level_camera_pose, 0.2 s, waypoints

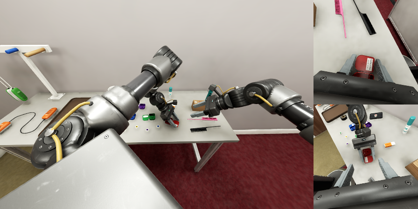R 208 410 404, -67 68 30, 41 0 91, 69. L 129 561 441, 62 73 -29, -43 0 -90, 54. Camera 577, 0 67 74, 100 0 0
R552603351433568530541500591069 L532640360562573471457500410054

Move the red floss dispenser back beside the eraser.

L532641360562573471457500410048
